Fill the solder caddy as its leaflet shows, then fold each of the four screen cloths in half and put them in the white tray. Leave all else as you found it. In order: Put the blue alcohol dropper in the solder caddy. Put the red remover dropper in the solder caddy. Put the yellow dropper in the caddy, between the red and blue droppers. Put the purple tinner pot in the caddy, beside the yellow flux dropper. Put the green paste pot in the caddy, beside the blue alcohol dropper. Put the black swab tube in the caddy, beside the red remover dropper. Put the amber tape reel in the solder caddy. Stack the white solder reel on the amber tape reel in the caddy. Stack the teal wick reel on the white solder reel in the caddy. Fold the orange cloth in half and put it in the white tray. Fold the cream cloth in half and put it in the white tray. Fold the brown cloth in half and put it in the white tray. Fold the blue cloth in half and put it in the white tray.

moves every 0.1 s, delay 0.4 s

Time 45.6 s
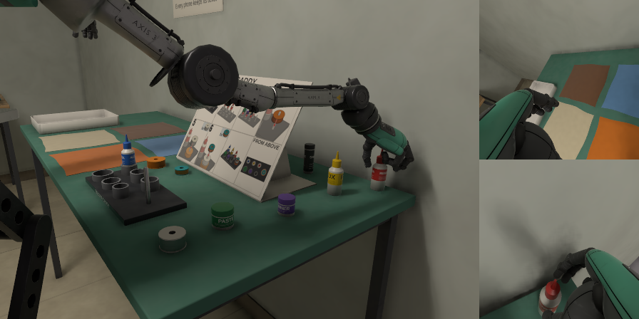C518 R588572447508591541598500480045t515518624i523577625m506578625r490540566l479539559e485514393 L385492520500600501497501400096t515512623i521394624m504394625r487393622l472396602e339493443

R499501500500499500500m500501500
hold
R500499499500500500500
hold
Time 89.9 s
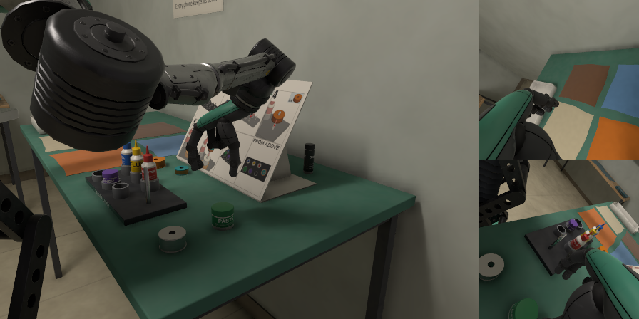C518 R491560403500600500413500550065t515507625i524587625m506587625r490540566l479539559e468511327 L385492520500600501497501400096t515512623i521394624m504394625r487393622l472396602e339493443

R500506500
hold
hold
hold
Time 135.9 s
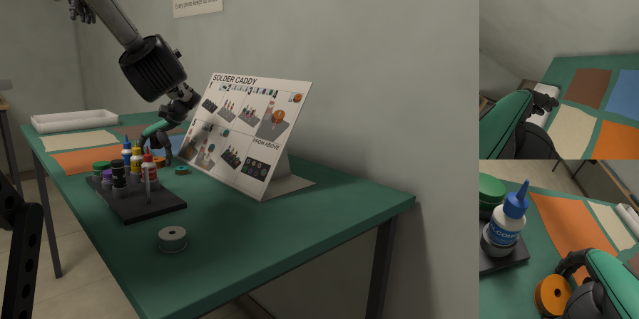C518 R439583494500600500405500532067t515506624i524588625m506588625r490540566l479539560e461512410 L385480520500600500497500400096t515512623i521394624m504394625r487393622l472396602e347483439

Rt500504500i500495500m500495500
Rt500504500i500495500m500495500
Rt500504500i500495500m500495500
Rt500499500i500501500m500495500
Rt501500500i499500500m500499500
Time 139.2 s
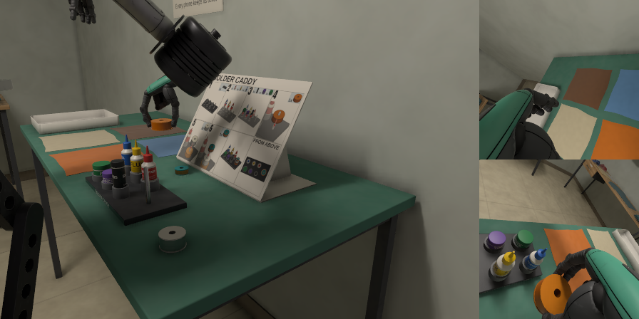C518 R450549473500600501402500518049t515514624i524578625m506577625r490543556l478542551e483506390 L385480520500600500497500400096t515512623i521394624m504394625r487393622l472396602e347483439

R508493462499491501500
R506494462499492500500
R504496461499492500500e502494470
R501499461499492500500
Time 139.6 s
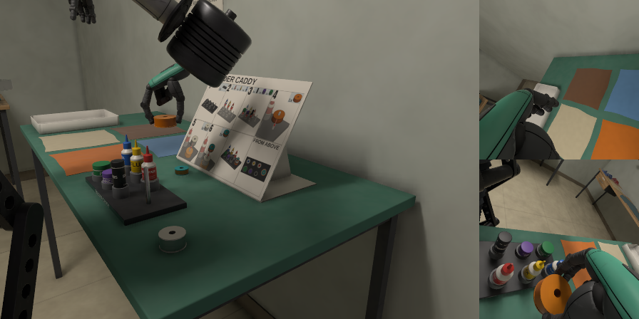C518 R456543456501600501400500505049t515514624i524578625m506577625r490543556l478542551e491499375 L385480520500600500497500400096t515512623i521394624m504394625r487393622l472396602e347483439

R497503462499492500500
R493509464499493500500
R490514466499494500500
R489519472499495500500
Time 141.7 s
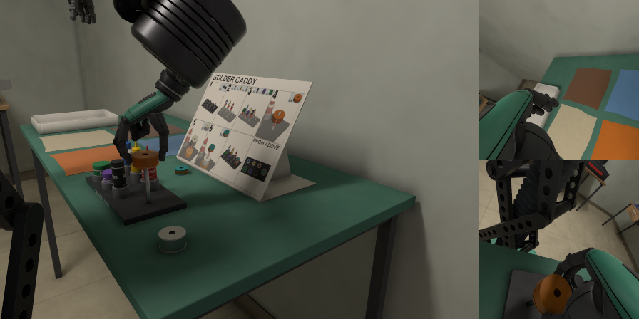C518 R452557420499600501402499480049t515514624i524578625m506576625r490543556l478542551e487499348 L385480520500600500497500400096t515512623i521394624m504394625r487393622l472396602e347483439

hold
R500500500
hold
R500501500
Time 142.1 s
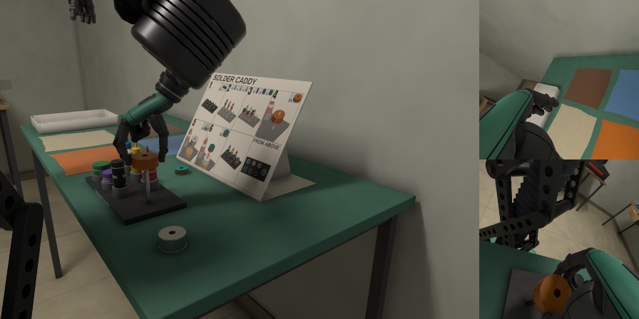C518 R451557421499600501402500480049t515514624i524578625m506576625r490543556l478542551e486499348 L385480520500600500497500400096t515512623i521394624m504394625r487393622l472396602e347483439

R500503500
R500505500
R500506499
R500507499
R500509500
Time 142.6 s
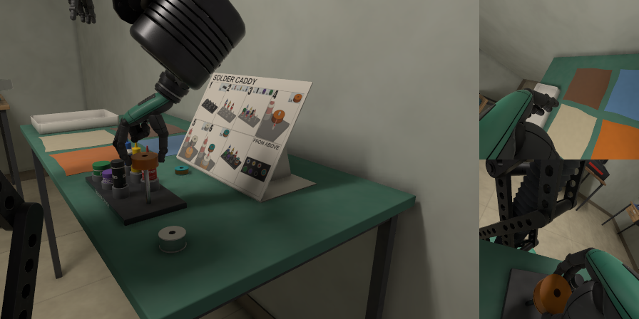C518 R451558421499600502402500480049t515514624i524578625m506576625r490543556l478542551e486499348 L385480520500600500497500400096t515512623i521394624m504394625r487393622l472396602e347483439

R500512500
R500515500
R500516500
R499518500t500515498
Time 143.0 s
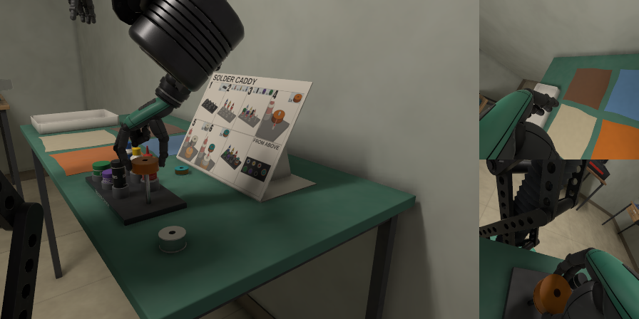C518 R451560420499600502402500480049t515514624i524578625m506576625r490543556l478542551e486499348 L385480520500600500497500400096t515512623i521394624m504394625r487393622l472396602e347483439

R499518500
R500517500
R500516500
R500514500
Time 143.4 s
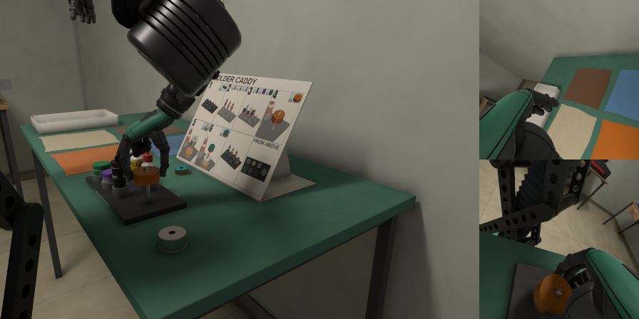C518 R451567420499600501402500480049t515514624i524578625m506576625r490543556l478542551e485501349 L385480520500600500497500400096t515512623i521394624m504394625r487393622l472396602e347483439

R500511500
R500509500
R499507500
R500504500
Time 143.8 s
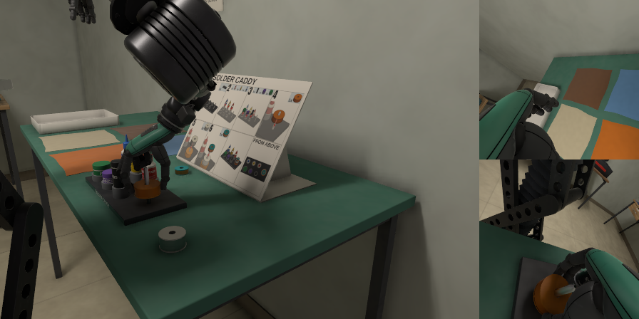C518 R451575420499600501402500480048t515514624i524578625m506577625r490543556l478542551e483504350 L385480520500600500497500400096t515512623i521394624m504394625r487393622l472396602e347483439

hold
R500500500
hold
hold
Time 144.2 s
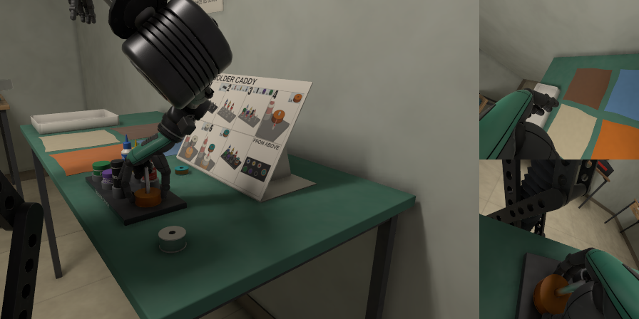C518 R451579420499600501402500480048t515514624i524578625m506577625r490543556l478542551e483505351 L385480520500600500497500400096t515512623i521394624m504394625r487393622l472396602e347483439

Rt500508499i500496499m500496499
Rt499500500i500499500m500499500
Rt500499500i500501500m500501500
Rt500499500i500502500m500502500
Rt501499500i500503500m500503500
Rt500498500i500503500m500503500
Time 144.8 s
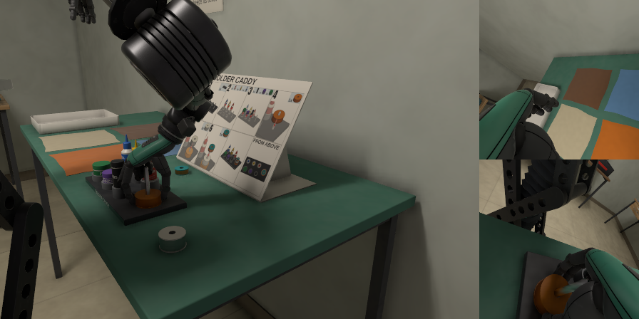C518 R451579420499600502402500480049t515513624i524578625m506577625r490543556l478542551e483505351 L385480520500600500497500400096t515512623i521394624m504394625r487393622l472396602e347483439

Rt500493500i500508500m500509500r500498504l500499503
Rt500494500r500499503
Rr500498507l501498506
R500500500r500500504l500499503
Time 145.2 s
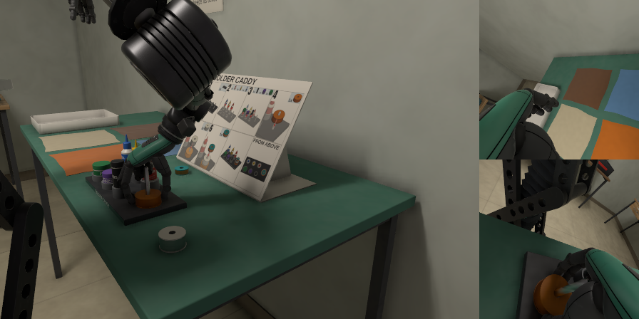C518 R451579420499600502402500480054t515511624i524580625m506579625r490543556l478542551e483505351 L385480520500600500497500400096t515512623i521394624m504394625r487393622l472396602e347483439

R500498500m500501500r500500504l500500503
R500496500r500500502l500500502
R500490500r500500502
R500484499
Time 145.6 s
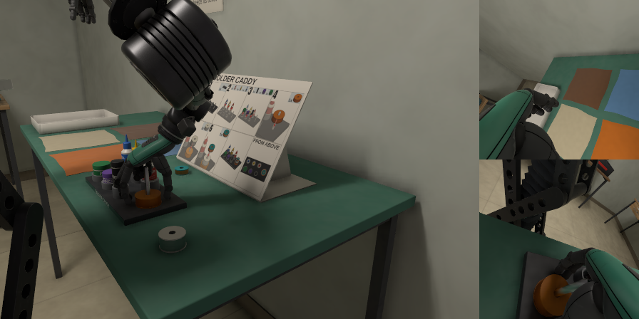C518 R451579420499600502402500480067t514505624i524587625m507587625r490542560l478540554e483505351 L385480520500600500497500400096t515512623i521394624m504394625r487393622l472396602e347483439

R500477499r500499501l501500501
R500470500r500499501
R501466497
R504464493r500500501l500499501
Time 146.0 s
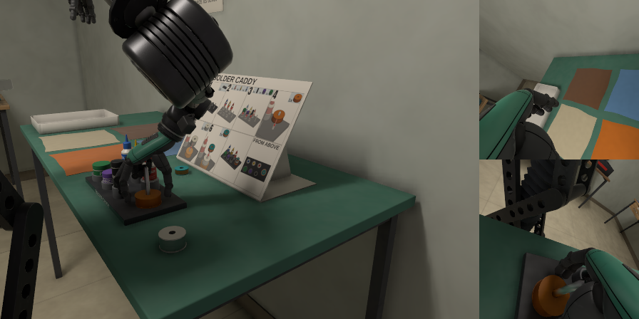C518 R451577421499600502402500480068t515505624i524588625m507588625r490541564l478540558e483504351 L385480520500600500497500400096t515512623i521394624m504394625r487393622l472396602e347483439

R508471486r500500501
R513485476499501500500
R517497469498502500500
R519503466498503500500
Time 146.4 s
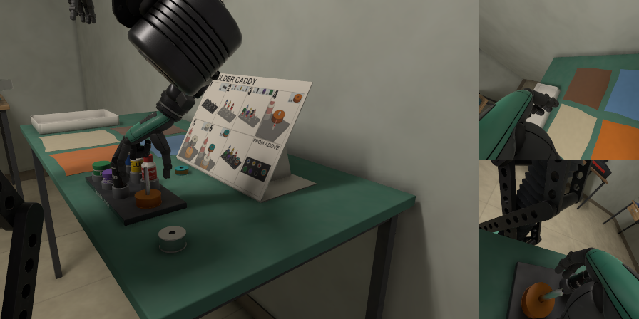C518 R452563420499600502402500480068t515505624i524588625m507588625r490540565l479540559e486498347 L385480520500600500497500400096t515512623i521394624m504394625r487393622l472396602e347483439

R519505466499503499500e478496467
R518507466499503499500e471503469
R518511468499503499500e471505475
R517518471e473507481
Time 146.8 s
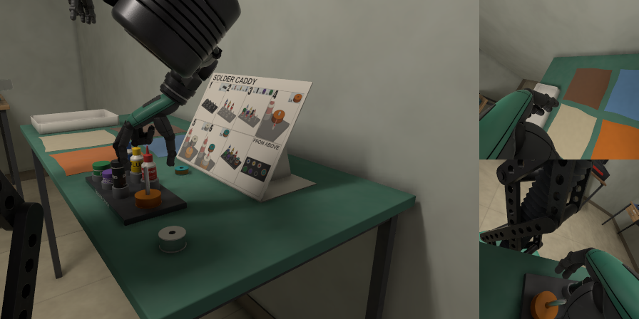C518 R458557409499600501402499482068t515505624i524588625m507588625r490540566l478539560e483493335 L385480520500600500497500400096t515512623i521394624m504394625r487393622l472396602e347483439

R514523475500502500500e480505488
R512526478e488501492
R510525482e490503496
R508522487499501499500e487510499
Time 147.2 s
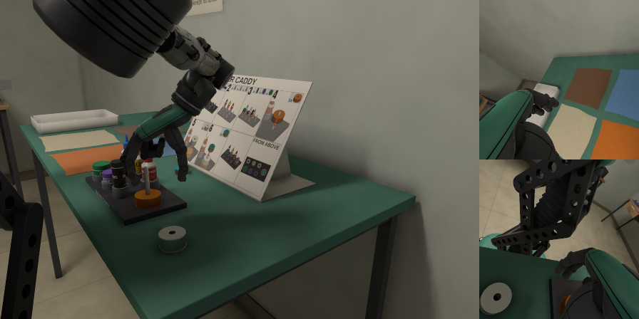C518 R466561395500600500401500486068t515505624i524588625m507588625r490540566l478539560e470495323 L385480520500600500497500400096t515512623i521394624m504394625r487393622l472396602e347483439

R504516492e487511501
R502510495
R501505497
hold
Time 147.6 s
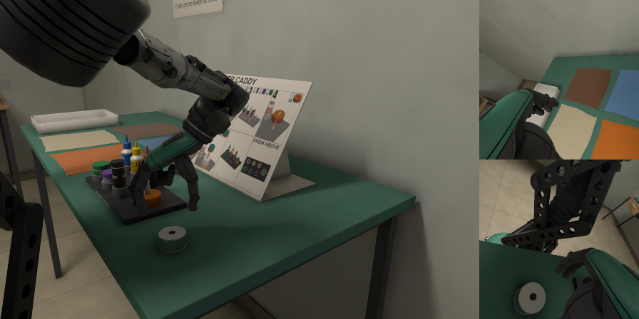C518 R470572386500600500401500488068t515505624i524588625m507588625r490540566l478539560e465497321 L385480520500600500497500400096t515512623i521394624m504394625r487393622l472396602e347483439

hold
hold
R500501500t500505500i500497500m500496500
R500503500t501505500m500498500r500500499
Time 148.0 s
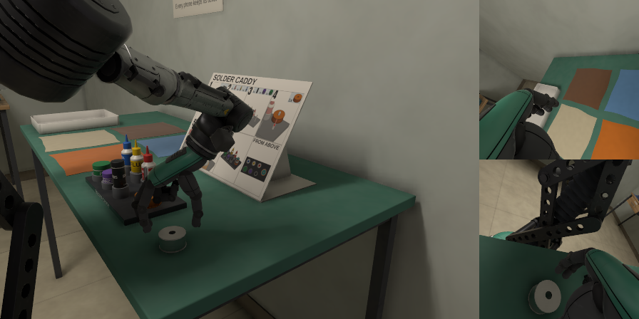C518 R471576384500600500401500489068t515505624i524588625m507588625r490540566l478539560e463498321 L385480520500600500497500400096t515512623i521394624m504394625r487393622l472396602e347483438

R500506500t500501500m500498500r499500500
R501509500t500502500i500498500m500498500r499500500
R501510499501500500500t500507500i499496500m500495499r500500499l501500499
R500510499t500502500i500499500m500499500r501500500l501500500
R500507499t500499500i500501500
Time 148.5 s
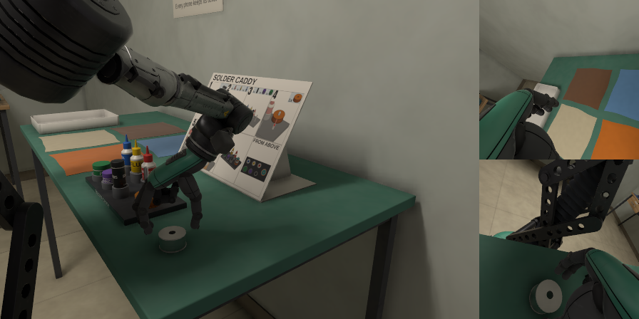C518 R471577384500600500401500489063t515508624i524586625m507586625r490540566l478539560e463499322 L385480520500600500497500400096t515512623i521394624m504394625r487393622l472396602e347483438

R500504500
hold
hold
Rt500503500i500497500m500497500
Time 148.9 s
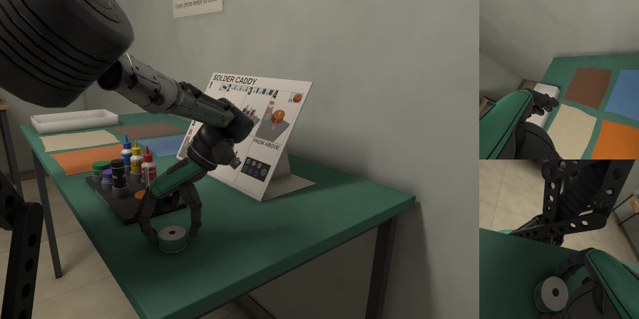C518 R472581383500600500401500489055t515512624i523582625m506582625r490540565l479539559e463500322 L385480520500600500497500400096t515512623i521394624m504394625r487393622l472396602e347483438

Rt500505500i500495500m500495500
Ri500495500m500495500
Rt500504500i500495500m500495500
Rt500504500i500495500m500495500
Rt500504500i500495500m500495500
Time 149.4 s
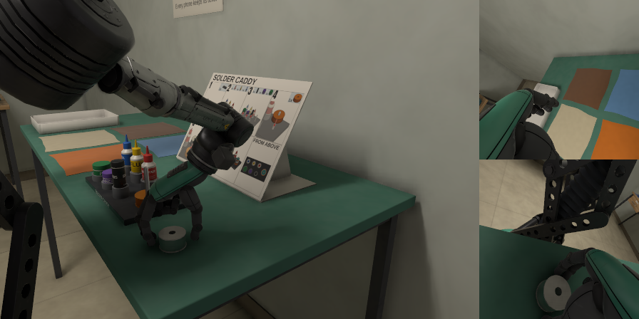C518 R472582383500600500401500489057t515511624i524583625m507583625r490540566l479539560e463500323 L385480520500600500497500400096t515512623i521394624m504394625r487393622l472396602e347483438

Rt500504500i500498500m500495500
R500500500t500504500i500501500m500495500
Rt500502500i500498500m500499500
Rt501507499i499495500m500497499r500500499l500501499
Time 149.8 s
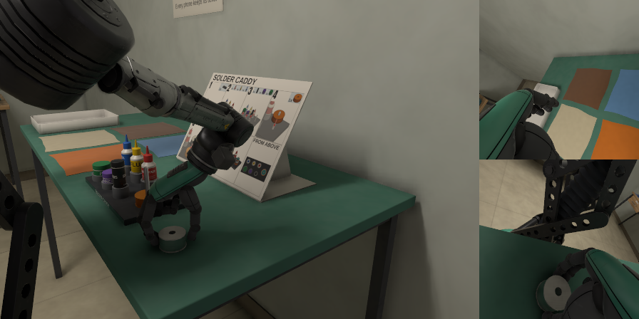C518 R472582383500600500401500489046t515516625i524577625m506576625r490540566l479539560e463500323 L385480520500600500497500400096t515512623i521394624m504394625r487393622l472396602e347483438

Rt501513498i499493499m500494498r500500497l500500497
Rt501514497i499493498m500493497
Rt501515497i499491498m500491497r500500497l501500497
Rr500500497l501501497
Rm499492498
Rr499500497l500500498
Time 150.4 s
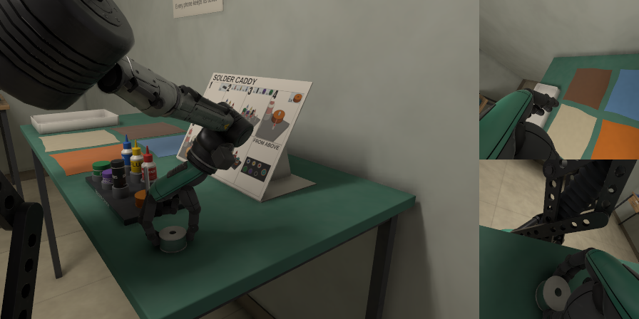C518 R472582383500600500401500489041t515518624i524575626m507574625r491540564l479539558e463500323 L385480520500600500497500400096t515512623i521394624m504394625r487393622l472396602e347483438

Rr499500497l500500498
hold
R500497500
R500494500t501515497i500492499r500501498l500501499
R499489500
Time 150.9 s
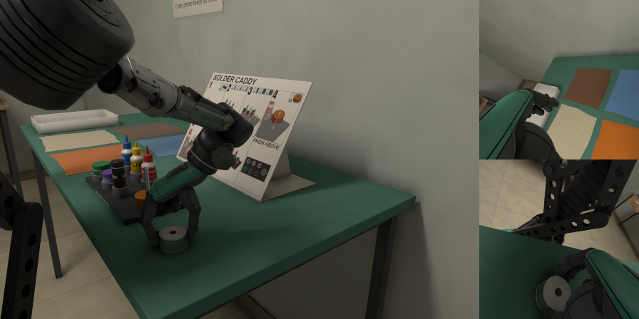C518 R472582383500600500401500489040t515518624i523575625m506573625r490540560l479540554e463500323 L385480520500600500497500400096t515512623i521394624m504394625r487393622l472396602e347483438

R499484501
R498477502r500501499l500501499
R497473505
R494473511
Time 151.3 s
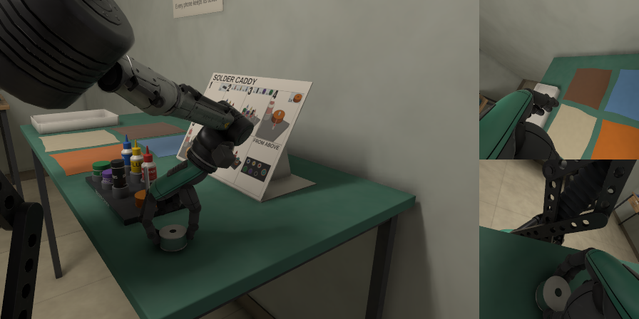C518 R472581383500600500401500489040t515518624i524575625m506573625r490540557l479540552e463499322 L385480520500600500497500400096t515512623i521394624m504394625r487393622l472396602e347483438

R491474515499499500500t500515497r500502499
R489476520499498501500
R489479522500498501500
R488482524500498500500
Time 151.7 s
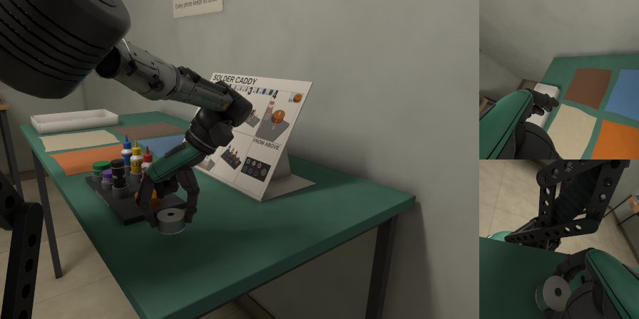C518 R471571385500600501401500489040t515519624i524575625m506573625r490541556l478542551e463497320 L385480520500600500497500400096t515512623i521394624m504394625r487393622l472396602e347483438

R486484525500498500500
R485486526500497500500
R485487526500497500500
R485490527500497500500
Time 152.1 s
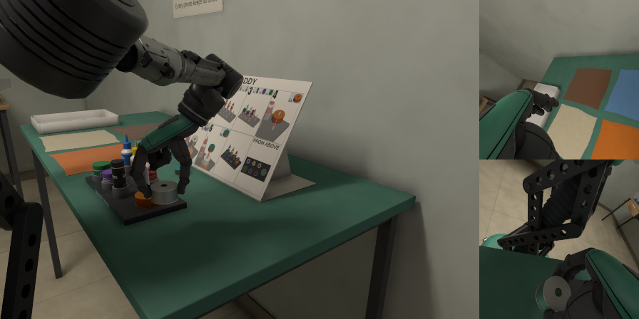C518 R467562393500600500401500487040t514518624i524574625m506573625r490543556l478542551e466498323 L385480520500600500497500400096t515512623i521394624m504394625r487393622l472396602e347483438

R485492527500497500500e521501525
R486496526e521500525
R487500525e513504524
R488503521501500501500
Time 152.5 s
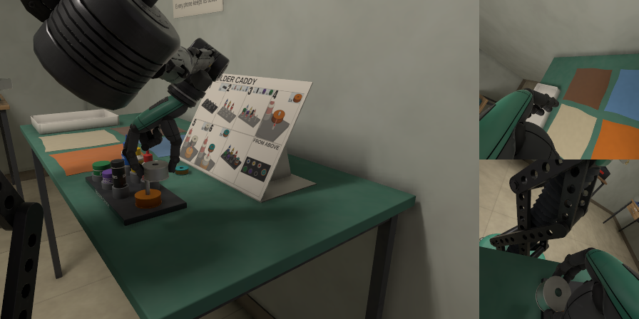C518 R460555405500600500402500482040t514518624i524574625m506573625r490543556l478542551e473503334 L385480520500600500497500400096t515512623i521394624m504394625r487393622l472396602e347483438

R491503516t502515498m501493499
R494504510
R496502506
hold
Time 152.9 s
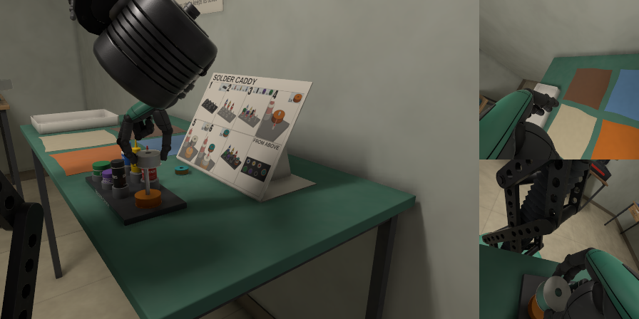C518 R455555415500600499402500480040t514518624i524574625m506573625r490543556l478542551e479503343 L385481520500600500497500400096t515512623i521394624m504394625r487393622l472396602e347483439

R500500500
hold
hold
R500500499502500500500
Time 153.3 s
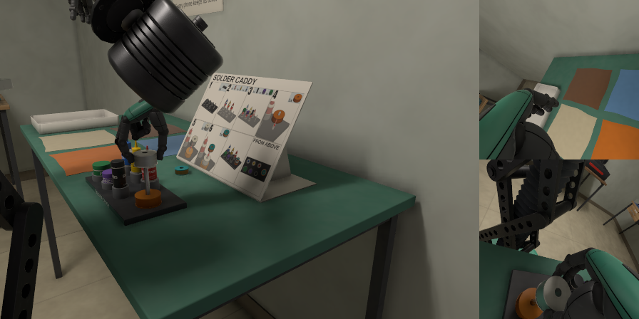C518 R452556421500600500402500480040t514518624i524574625m507573626r490543556l478542551e480505348 L385480520500600500497500400096t515512623i521394624m504394625r487393622l472396602e347483439

R500501499503500500500
R499501499
R499501500501500500500t503516497i498492499
R500502500
R500502500
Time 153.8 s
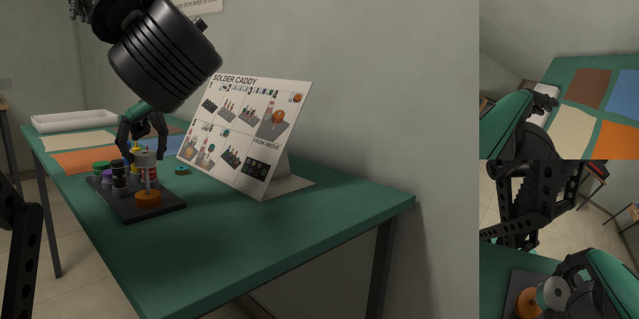C518 R452556421500600501402500480040t514518624i524574625m507573626r490543556l478542551e480505347 L385480520500600500497500400096t515512623i521394624m504394625r487393622l472396602e347483439

R500503500
R500506500
R499509500
R499510500
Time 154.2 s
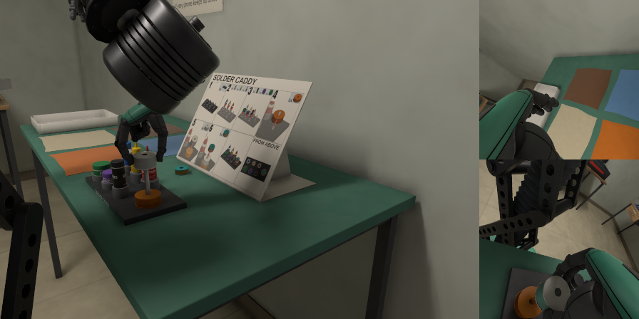C518 R452558420500600503402500480040t516518624i524575625m507573626r490543556l478542551e479505346 L385480520500600500497500400096t515512623i521394624m504394625r487393622l472396602e347483439

R500510500t500515497
R500511500
R500512500
R500512500
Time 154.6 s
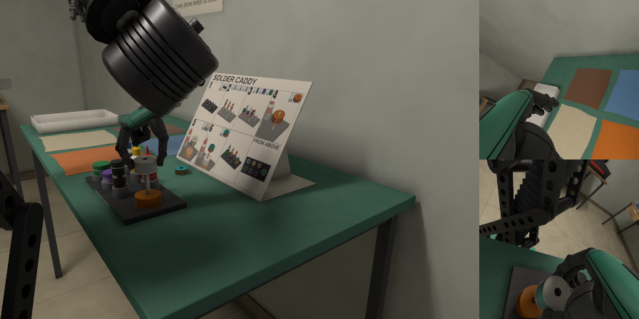C518 R451561420500600503402500480040t516519624i524575626m507573626r490543556l478542551e479506346 L385480520500600500497500400096t515512623i521394624m504394625r487393622l472396602e347483439

R500512500
R499513500
R500514500
R500513500
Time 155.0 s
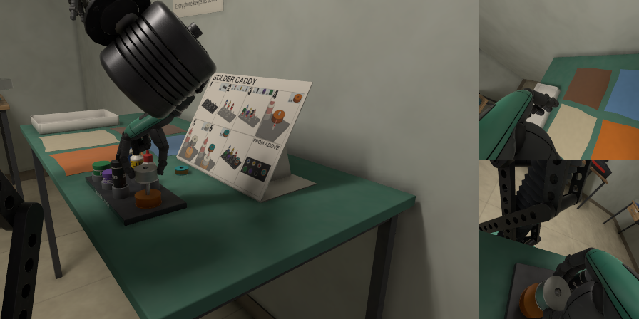C518 R452565420500600503402500480040t515519624i524575626m507573626r490543556l478542551e478507347 L385480520500600500497500400096t515512623i521394624m504394625r487393622l472396602e347483439

R500508500
hold
hold
Rt500512498i500494499m499494498
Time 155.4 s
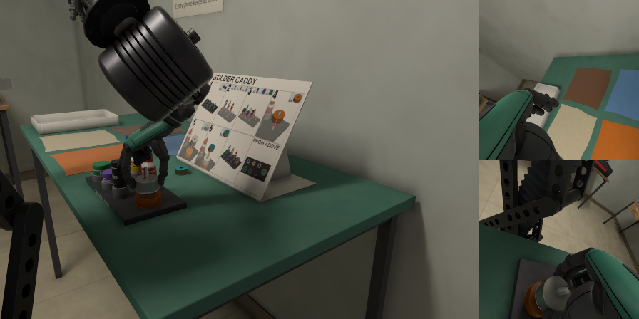C518 R452572420500600503402500480040t515519624i524575626m507573626r490543556l478542551e477508348 L385480520500600500497500400096t515512623i521394624m504394625r487393622l472396602e347483439

Rt500504500i500498500m500498500
Rt500499500i500501500m500501500
Rt500499500i500502500m501502500
Rt500499500i500502500m500502500
Rt500498500i500502500m500503500
Rt500495500i500505500m500507500r500499501l500499501
Rt500493500i500507500m500508500r500499502
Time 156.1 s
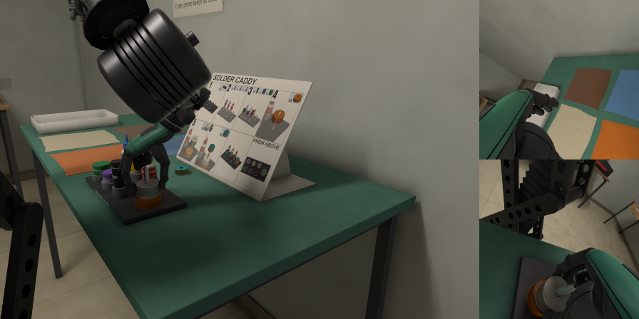C518 R452573420500600503402500480044t515516625i524576626m507574626r490543556l478542551e477508348 L385480520500600500497500400096t515512623i521394624m504394625r487393622l472396602e347483439

Rt500495500i500505500r500498506l501498505
Rt500498500r500499504l501499504
Rr500497504l501498504
R500497500r500498503l500499504
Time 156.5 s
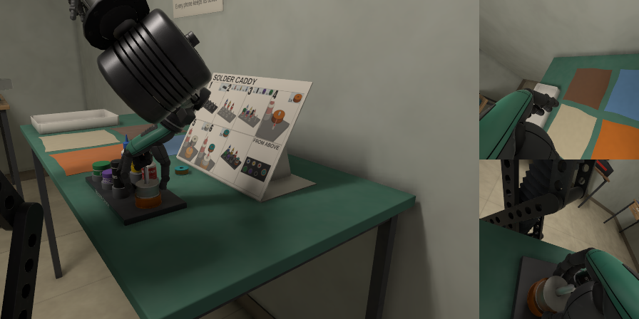C518 R452573420500600503402500480051t515513625i524580626m507579626r490542556l478541551e477508348 L385480520500600500497500400096t515512623i521394624m504394625r487393622l472396602e347483439

R500494500r500499503l500500504
R500488500r500500502
R500482500r500500502
R500476499r500500502
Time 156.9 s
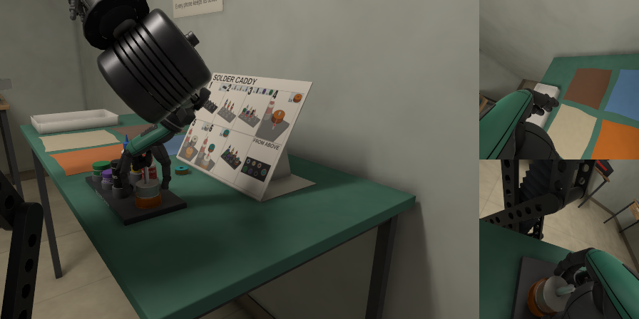C518 R452573420500600503402500480058t515510625i524583626m507583626r490539562l479539557e477508348 L385480520500600500497500400096t515512623i521394624m504394625r487393622l472396602e347483439

R500471499r500501501
R503468501r500501501
R506469505
R513477512499503501500
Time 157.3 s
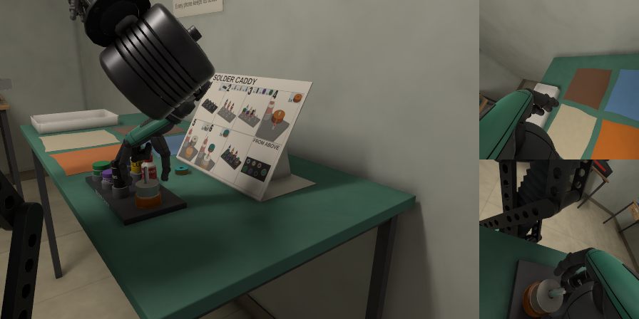C518 R452566420500600503402501480058t515510625i524583626m507583626r490539565l478539560e478506346 L385480520500600500497500400096t515512623i521394624m504394625r487393622l472396602e347483439

R520486520498506500500
R524493525498508500500
R524497527498510500500
R521499528499511500500
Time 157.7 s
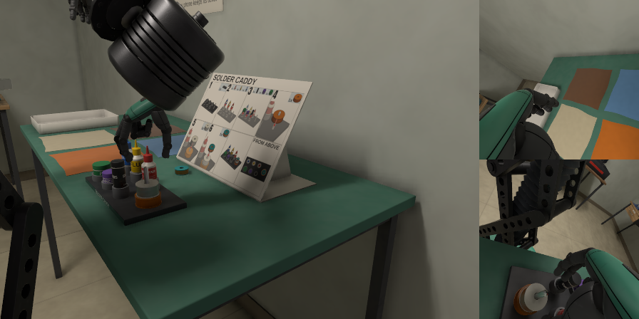C518 R454553423500600503402500481058t515510625i524583626m507583626r490540566l479539560e481504348 L385480520500600500497500400096t515512623i521394624m504394625r487393622l472396602e347483439

R519500529499511500500
R514503531500510500500
R508506532500510499500
R503509533501510499500
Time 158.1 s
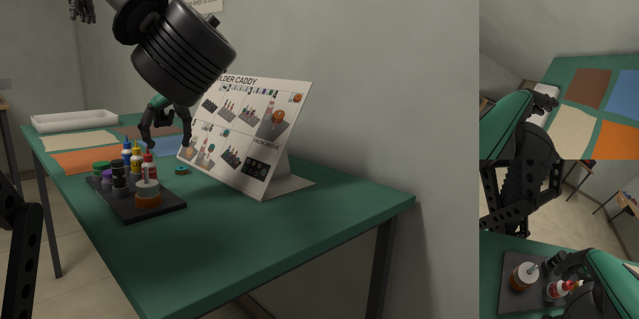C518 R464552434499600500400499495058t515510625i524583626m507583626r490540566l479539560e484505357 L385480520500600500497500400096t515512623i521394624m504394625r487393622l472396602e347483439

R501510534501510500500
R498512533501509500500
R495514532501508500500
R493516530501507499500
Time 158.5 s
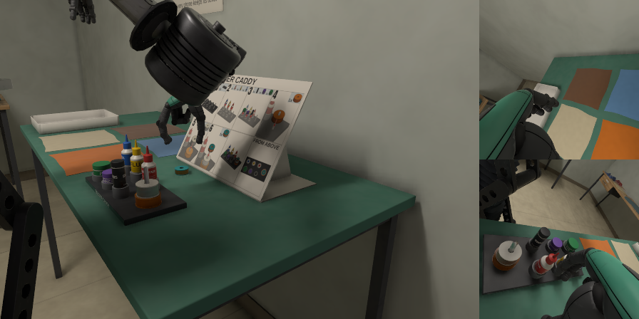C518 R469553446500600499400500509058t515510625i524583626m507583626r490540566l479539560e485506365 L385480520500600500497500400096t515512623i521394624m504394625r487393622l472396602e347483438

R492517528501506499500
R491520527501505500500
R491522525501505500500
R491523522501504500500
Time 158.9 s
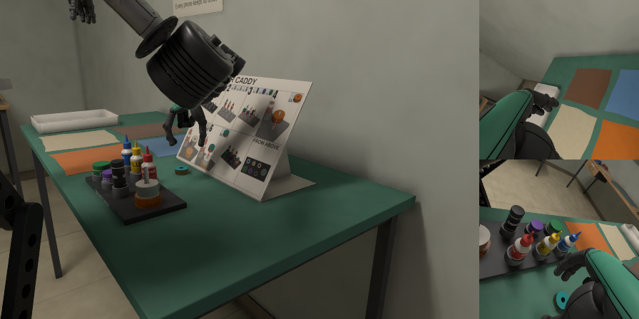C518 R468560461500600499403500523058t515510625i524583626m507583626r490540566l479539560e482509378 L385480520500600500497500400096t515512623i521394624m504394625r487393622l472396602e347483439

R491522519501503500500
R491519516
R493515512
R495510507500501499500
